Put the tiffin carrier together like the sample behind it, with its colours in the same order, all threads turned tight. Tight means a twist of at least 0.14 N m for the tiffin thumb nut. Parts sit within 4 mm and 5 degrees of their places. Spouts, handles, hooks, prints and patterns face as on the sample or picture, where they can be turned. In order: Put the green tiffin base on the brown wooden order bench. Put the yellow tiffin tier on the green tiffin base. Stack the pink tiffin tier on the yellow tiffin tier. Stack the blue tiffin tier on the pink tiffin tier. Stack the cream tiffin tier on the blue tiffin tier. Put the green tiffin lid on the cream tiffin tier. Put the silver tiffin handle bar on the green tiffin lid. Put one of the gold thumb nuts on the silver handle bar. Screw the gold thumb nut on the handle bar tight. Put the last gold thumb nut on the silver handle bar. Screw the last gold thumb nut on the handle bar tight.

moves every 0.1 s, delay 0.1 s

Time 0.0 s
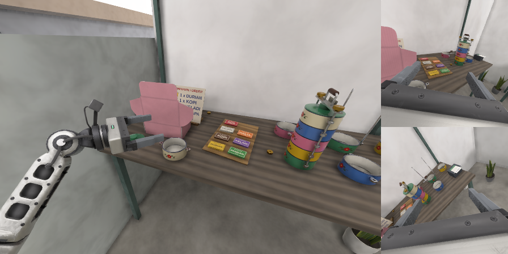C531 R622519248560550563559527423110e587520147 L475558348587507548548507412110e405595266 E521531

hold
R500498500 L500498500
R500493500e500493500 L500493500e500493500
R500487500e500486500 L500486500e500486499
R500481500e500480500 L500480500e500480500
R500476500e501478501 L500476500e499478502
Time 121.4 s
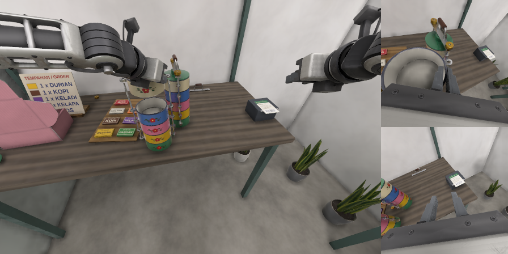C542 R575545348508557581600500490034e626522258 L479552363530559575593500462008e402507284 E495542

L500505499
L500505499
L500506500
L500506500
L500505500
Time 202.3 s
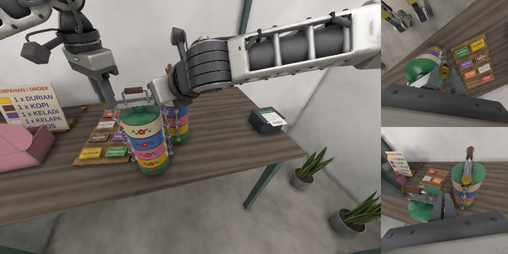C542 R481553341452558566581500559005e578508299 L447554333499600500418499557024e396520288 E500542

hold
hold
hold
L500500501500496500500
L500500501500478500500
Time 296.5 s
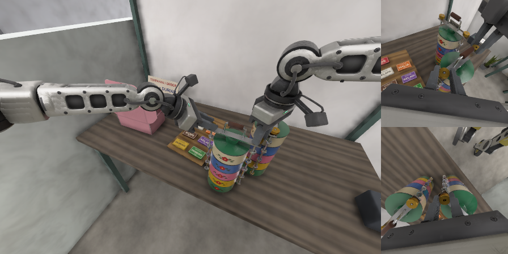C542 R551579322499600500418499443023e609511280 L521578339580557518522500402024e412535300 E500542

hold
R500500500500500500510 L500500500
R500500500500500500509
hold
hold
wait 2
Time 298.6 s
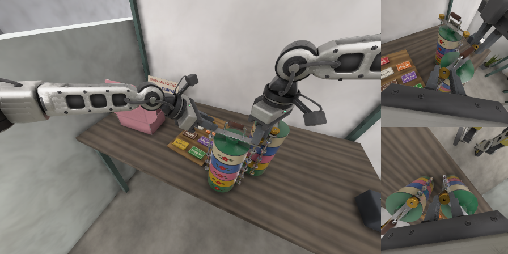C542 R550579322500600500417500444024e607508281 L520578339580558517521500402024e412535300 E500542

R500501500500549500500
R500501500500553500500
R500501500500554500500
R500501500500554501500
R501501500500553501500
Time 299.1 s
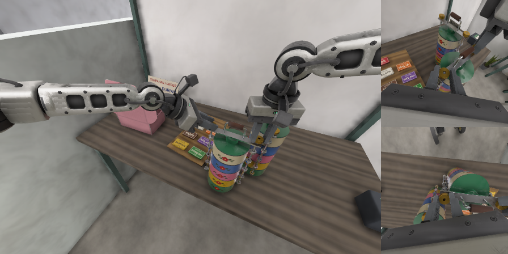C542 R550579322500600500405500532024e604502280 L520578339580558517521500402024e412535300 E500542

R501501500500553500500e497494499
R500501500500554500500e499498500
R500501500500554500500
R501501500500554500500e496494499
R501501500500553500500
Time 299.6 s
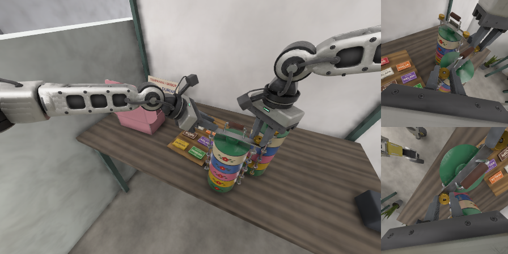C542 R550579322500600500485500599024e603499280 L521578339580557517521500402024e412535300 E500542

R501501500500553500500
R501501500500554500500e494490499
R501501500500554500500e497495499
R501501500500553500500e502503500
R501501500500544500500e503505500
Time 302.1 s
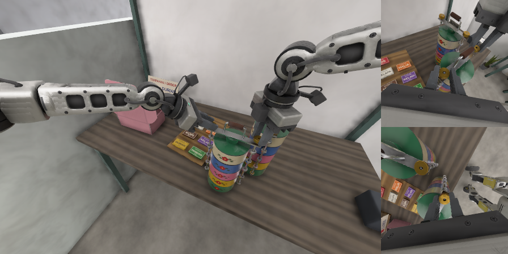C542 R550579322500600500491500400024e599494279 L520578339580558517521500402024e412535300 E500542

R500501500500519500500
hold
hold
R500501500500499500511
hold
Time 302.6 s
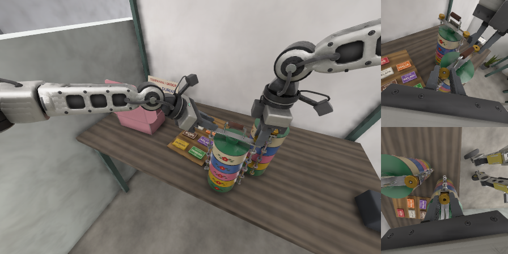C542 R550580322500600500474500403028e599494279 L520578339580558517521500402024e412535300 E500542

hold
hold
R500499501500495500500
R500500501500476500500
R500500500500457500500
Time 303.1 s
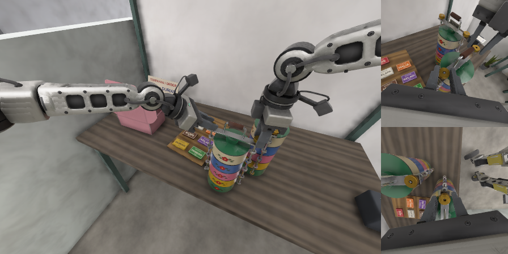C542 R550580322500600500482500402035e599494279 L520578339580558517522500402024e412535300 E500542

R500500499500449500500e508511502
R500500500500448500500
R500500500500448500500
R500500500500447500500e506511501
R500500499500447500500
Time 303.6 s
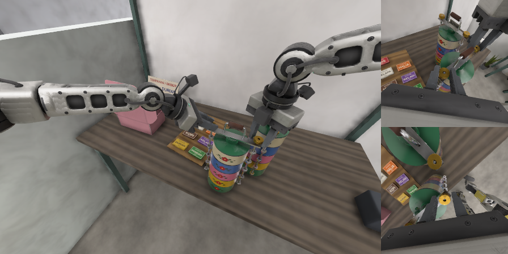C542 R550580322500600500576500435035e603500280 L520578339580558517521500402024e412535300 E500542

R501500500501447500500
R500500500500447500500e505509501
R500500500500448500500
R500500500500448500500
R500500499500447500500
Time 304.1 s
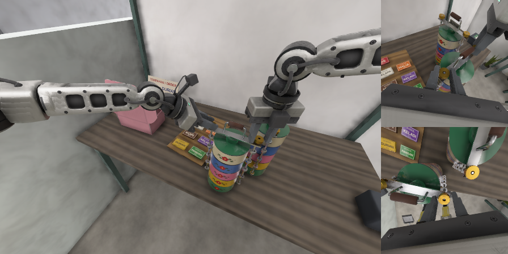C542 R550580322500600500596500526035e605504280 L520578339580558517521500402024e412535300 E500542

R500500500500447500500
R500500500500447500500
R500500500500448500500
R500500500500448500500e500499500
R500500500500447500500e499495499
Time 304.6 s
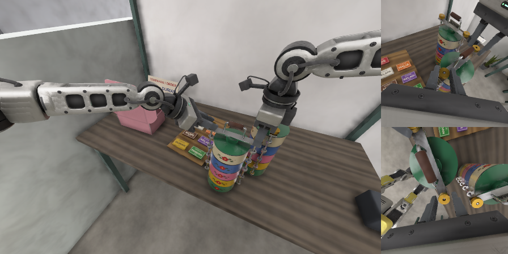C542 R550580322500600500541500591035e606505280 L520578339580558517521500402024e412535300 E500542

R500500500500447500500
R500500500500447500500
R500500500500447500500e501499499
R500500500500448500500
R500500499500448500500
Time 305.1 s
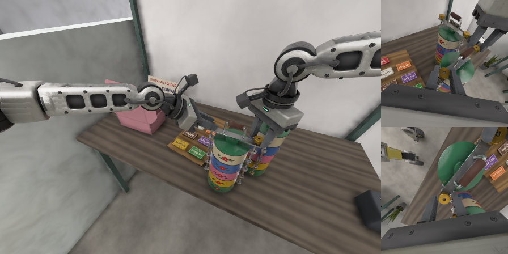C542 R550580322500600500446500584035e605505280 L520578339580558517521500402024e412535300 E500542

R500500500500447500500
R500500500500447500500e499497499
R500500500500447500500
R500500500500447500500
R500500500500448500500
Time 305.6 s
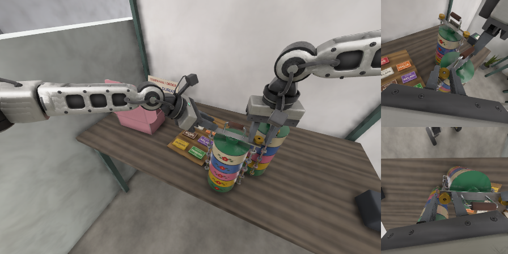C542 R550580322500600500400500502035e606505280 L520578339580558517521500402024e412535300 E500542

R500500500500453500500
R500500499500471500500
hold
hold
R500500500500500500482
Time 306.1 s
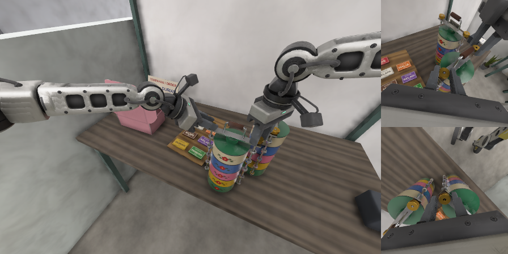C542 R550580322500600500414500450035e606506280 L520578339580558517521500402024e412535300 E500542

hold
hold
hold
hold
R501500500500514500493e497493499
R501500500500535500500
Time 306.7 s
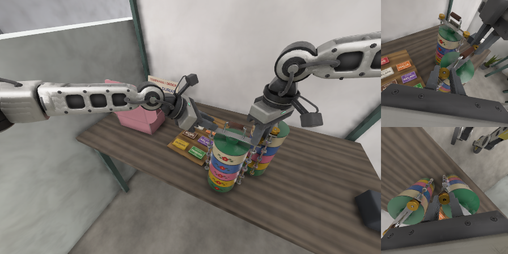C542 R550580322500600500412500452024e606505280 L520578339580558517522500402024e412535300 E500542

R500500500500548500500
R500500500500552500500
R500500500500553500500
R501500500500553500500e497495500
R501500500500553500500
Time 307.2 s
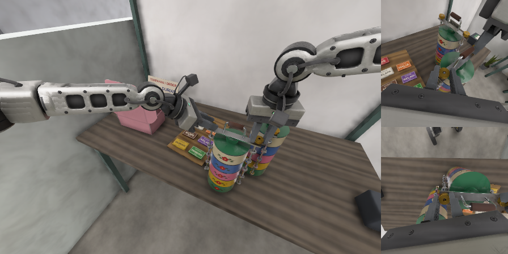C542 R550580322500600500408500539024e603500280 L520578339580558517522500402024e412535300 E500542

R501500500500553500500e497495499
R500500500500553500500
R500500500500553500500
R501500500500553500500
R501500500500553500500e497495499
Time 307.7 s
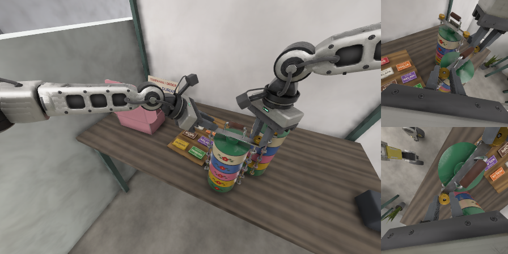C542 R550580322500600500481500598024e600495279 L521578339580557517522500402024e412535300 E500542

R500500500500553500500e503504501
R500500500500553500500e502503501
R501500500500553500500e501501500
R500500500500553500500e501501500
R501500500500544500500
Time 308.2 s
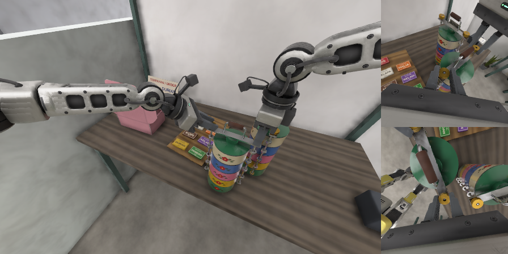C542 R550580322500600500572500570024e601496279 L521578339580557517522500402024e412535300 E500542

R501500500500529500500
R500500500500520500500e500500500
R500500500500518500500e504505500
R501500500500517500500
R501500500500517500500e501501500
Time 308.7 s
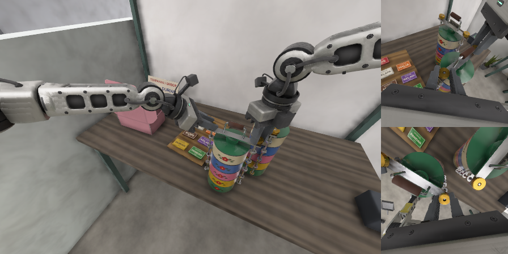C542 R550580322500600500596500527024e601496279 L520578339580557517521500402024e412535300 E500542

R500500500500518500500
R500500500500518500500
R500500500500517500500
R500500500500517500500e501500499
R501500500500517500500e505506500
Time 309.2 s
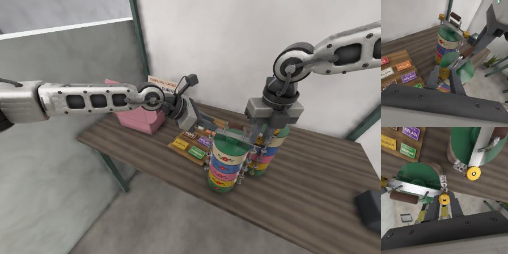C542 R550580322500600500600500491024e600496279 L521578339580557517522500402024e412535300 E500542

R501500500500517500500
R501500500500527500500e500499499
R500500500500541500500e500499500
R500500500500549500500e501500500
R500500500500552500500e499498499
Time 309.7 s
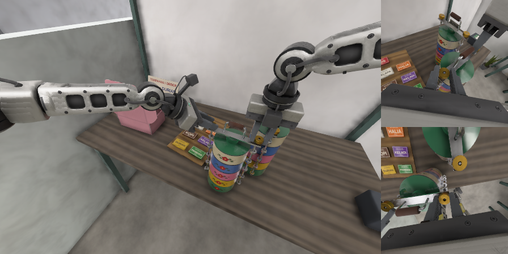C542 R550580322500600500582500443024e601496279 L521578339580558517522500402024e412535300 E500542

R500500500500553500500e501501500
R500500500500553500500
R501500500500553500500e495493499
R500500500500553500500
R500500500500539500500
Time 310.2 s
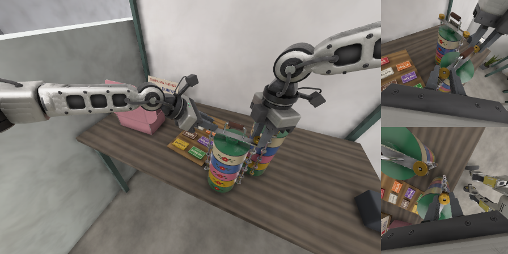C542 R550580322500600500498500400024e599494279 L520578339580558517521500402024e412535300 E500542

R501500500500518500500
hold
hold
R500500500500500499511
hold
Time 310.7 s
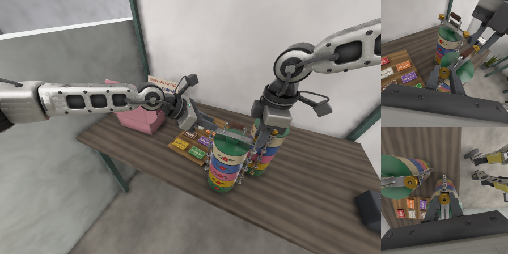C542 R550580322500600500473500404034e598492279 L520578339580558517521500402024e412535300 E500542

hold
R500499500500486500500e506506500
R500499500500465500500
R500500500500452500500
R500500500500448500500
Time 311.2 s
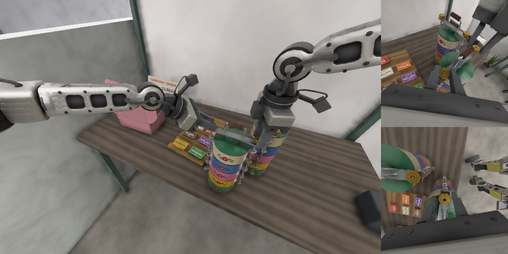C542 R550580322500600500506500400035e600495279 L520578339580558517521500402024e412535300 E500542

R500501500500447500500e510513501
R500500499500447500500
R501500500500447500500
R500500500500448500500
R500500500500448500500e506510501
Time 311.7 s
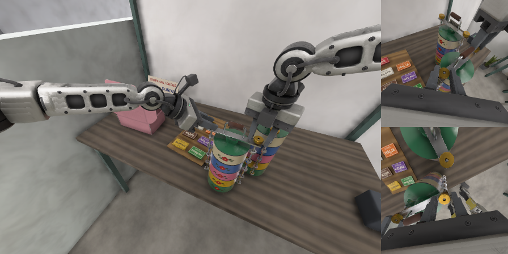C542 R550580322500600500591500458035e603500280 L520578339580558517521500402024e412535300 E500542

R500500500500447500500
R500500500500447500500
R500500500500447500500e505509501
R500500499500448500500
R500500500500448500500e500500500
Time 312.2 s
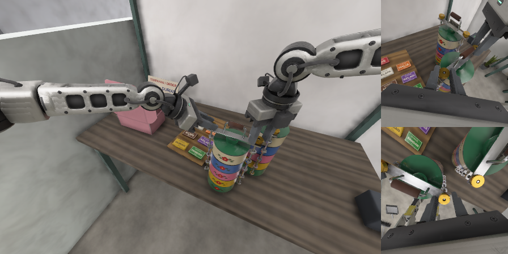C542 R550580322500600500585500552035e606505280 L520578339580558517521500402024e412535300 E500542

R500500500500447500500
R500500500500447500500
R500500500500447500500
R500500500500447500500e499498500
R500500500500448500500
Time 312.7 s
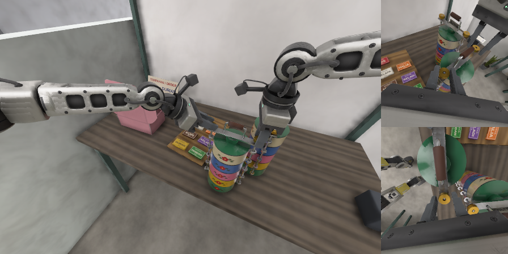C542 R550580322500600500513500599035e606505280 L520578339580558517521500402024e412535300 E500542

R500500500500448500500
R500500500500447500500e500499500
R500500500500447500500
R500500500500447500500
R500500499500447500500
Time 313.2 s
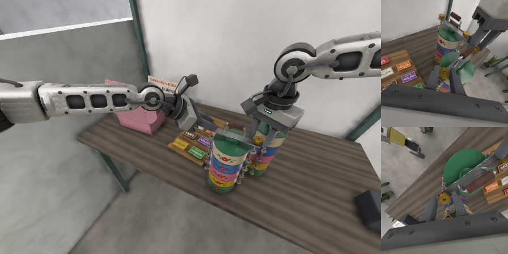C542 R550580322500600500425500566035e606505281 L520579339580558517521500402024e412535300 E500542

R500500500500448500500e499497499
R501500500500448500500
R500499500500447500500
R500500500500447500500
R500500500500461500500
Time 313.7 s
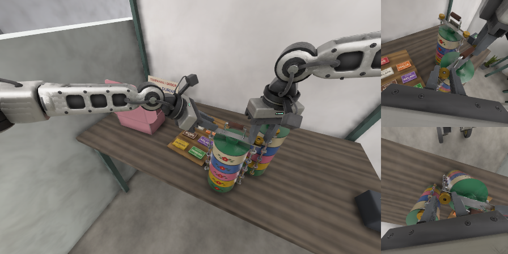C542 R550580322499600500406500465035e606506280 L520578339580558517521500402024e412535300 E500542

R500500500500482499500
hold
R500500499500500500500
hold
R501500500500500500482
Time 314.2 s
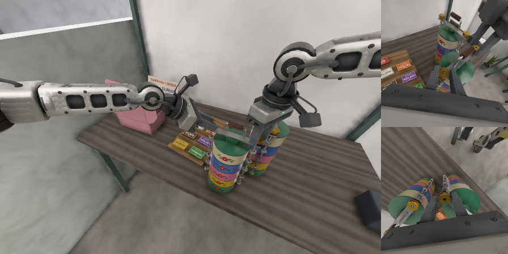C542 R550580322500600500413500451035e606506281 L520578339580558517521500402024e412535300 E500542

hold
hold
hold
R500500500500501500493
R500500500500514500500
R500500500500535500500e500498499
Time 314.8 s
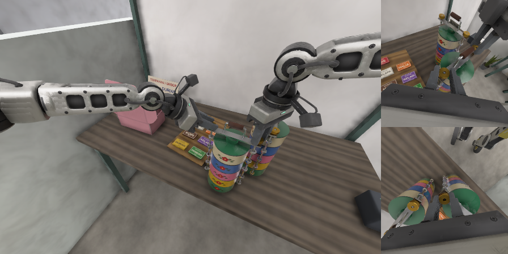C542 R550580322500600500409500458024e606506281 L520578339580558517521500402024e412535300 E500542

R500500500500548500500
R501500500500552500500
R501500500500553500500
R500500500500553500500e497494499
R500500500500553500500
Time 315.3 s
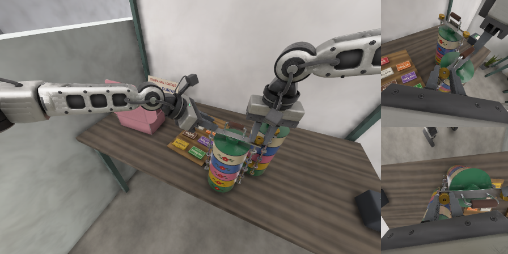C542 R550580322500600500413500549024e604502280 L521578339580558517521500402024e412535300 E500542

R501500500500553500500
R501500500500553500500
R500500500500552500500e496493499
R500500500500552500500
R501500500500553500500
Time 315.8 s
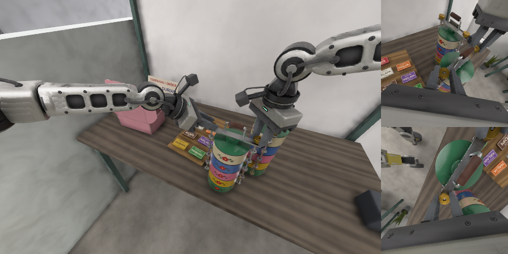C542 R550580322500600500502500600024e602498279 L521578339580557517521500402024e412535300 E500542

R501500500500553500500e497495499
R500500500500553500500e501500500
R501500500500553500500
R500500500500553500500e500500500
R500500500500544500500
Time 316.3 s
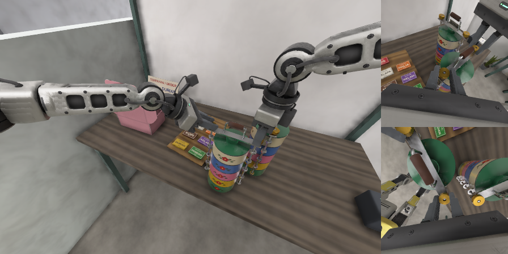C542 R550580322500600500579500562024e601496279 L521578339580557517521500402024e412535300 E500542

R501500500500529500500e500500500
R501500500500520500500
R501500500500518500500
R500500500500518500500e500500500
R500500500500517500500e503505501
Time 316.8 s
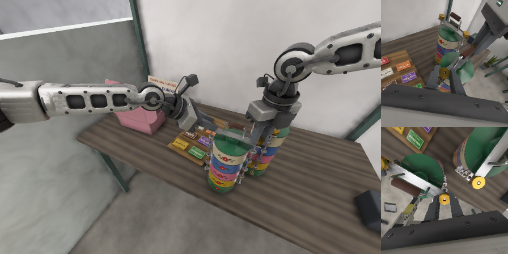C542 R550580322500600500598500520024e600495279 L521578339580557517521500402024e412535300 E500542

R500500500500526500500e502503500
R501500500500540500500e499499500
R500500500500540500500e501501500
R501500500500529500500
R501500500500521500500e501501500
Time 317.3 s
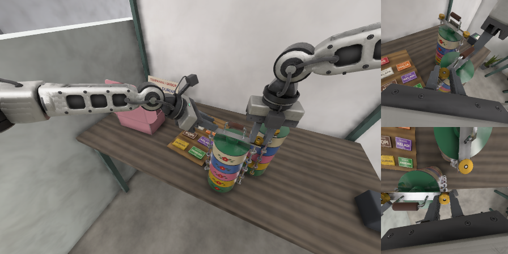C542 R550580322500600500594500466024e601496279 L520578339580557517521500402024e412535300 E500542

R500500500500518500500
R500500500500517500500
R500500500500517500500
R500500500500527500500e502503500
R500500500500541500500e502503500
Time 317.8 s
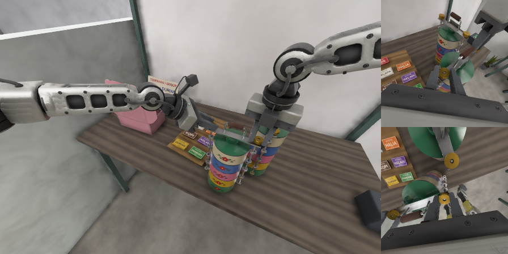C542 R550580322500600500574500433024e601496279 L521578339580557517521500402024e412535300 E500542

R501501500500549500500e501501500
R500501500500552500500e500500500
R500501500500553500500
R500501500500553500500e494492499
R500500500500539500500
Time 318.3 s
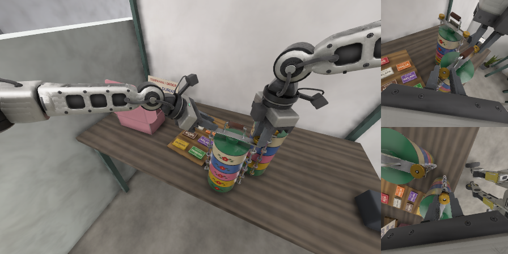C542 R550580322500600500481500402024e599494279 L520578339580558517521500402024e412535300 E500542

R501500500500518500500
hold
hold
R500500500500500500511
hold
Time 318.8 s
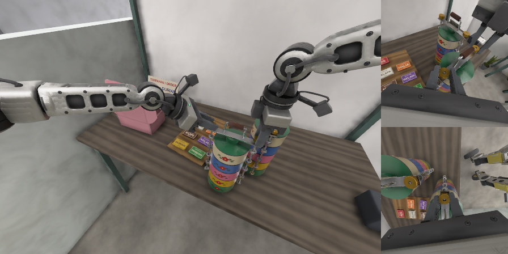C542 R550580322500600500473500404035e599493279 L520578339580558517521500402024e412535300 E500542

hold
hold
R500500500500495500500
R500500500500476500500
R500500500500457500500
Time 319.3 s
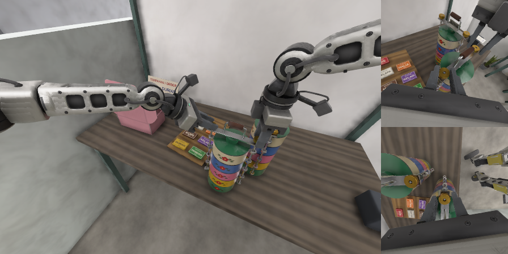C542 R550580322500600500487500401035e599494279 L520578339580558517521500402024e412535300 E500542

R500500500500449500500e509512502
R500500500500448500500
R500500500500447500500
R500500500500447500500e507510501
R500500499500447500500
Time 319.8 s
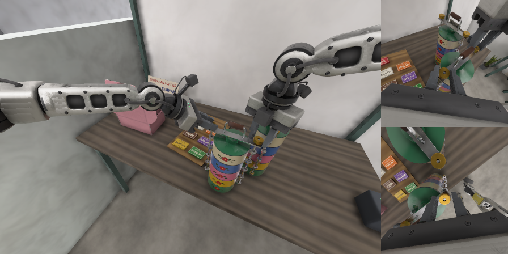C542 R550580322500600500581500441035e603500280 L520579339580558517521500402024e412535300 E500542

R501500500501448500500
R500500500500448500500e505509501
R500500500500447500500
R500501500500447500500
R500500499500447500500e503508501
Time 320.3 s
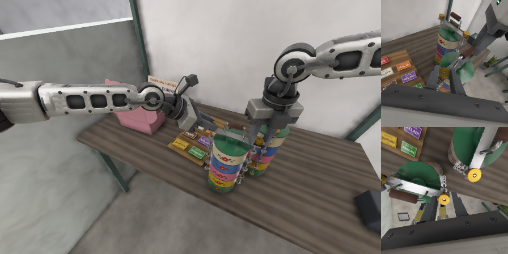C542 R550580322500600500594500534035e605504280 L520578339580558517521500402024e412535300 E500542

R500500500500447500500e501503500
R500500500500448500500
R500499500500448500500
R500500499500447500500
R500500500500447500500e500497499
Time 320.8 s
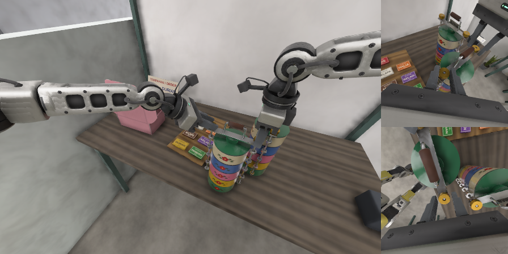C542 R550580322500600500523500597035e606505280 L520578339580558517521500402024e412535300 E500542

R500500500500447500500
R500500500500447500500
R500500500500448500500e500499500
R500500500500448500500
R500500500500447500500
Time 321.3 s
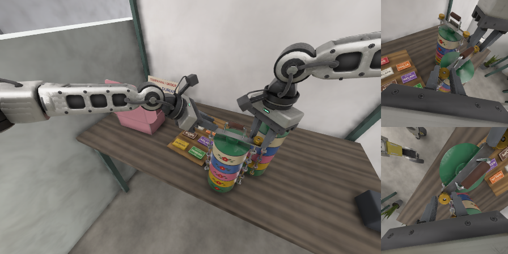C542 R550580322500600500432500574035e606505281 L520579339580558517521500402024e412535300 E500542

R500500500500447500500
R500500500500447500500e499497499
R500500500500447500500
R500500500500448500500
R501500500500448500500
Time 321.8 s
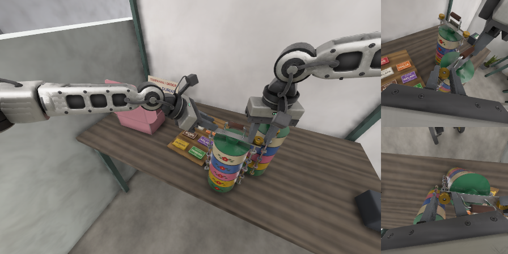C542 R550580322500600500401500485035e606505280 L520578339580558517521500402024e412535300 E500542

R500500500500452500500
R500500499500471500500
R500500499500490500500
hold
hold
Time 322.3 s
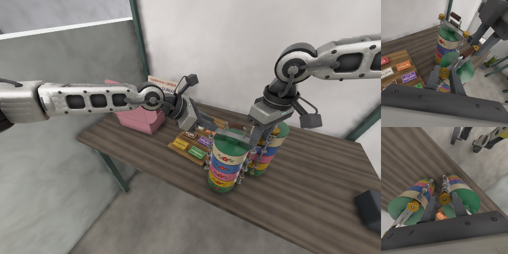C542 R550580322500600500413500451035e606506280 L520578339580558517521500402024e412535300 E500542

R500500500500500500482
hold
hold
hold
R500500500500505500493
R500500500500524500500e499499500
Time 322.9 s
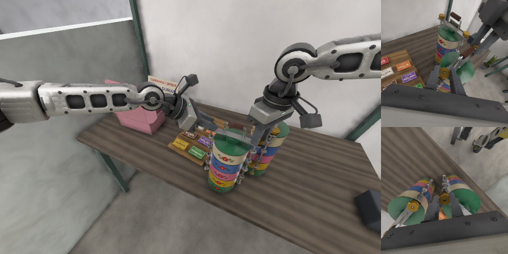C542 R550580322500600500410500457024e606506280 L520578339580558517521500402024e412535300 E500542

R500500500500543500500
R500500500500552500500
R500500500500553500500e497494500
R500500500500552500500
R501500500500552500500
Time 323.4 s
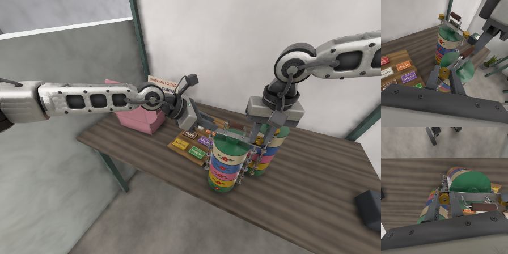C542 R550580322500600500413500548024e605503280 L520578339580558517521500402024e412535300 E500542

R500500500500553500500
R500500500500553500500e496493499
R501500500500553500500
R501500500500553500500
R501500500500553500500
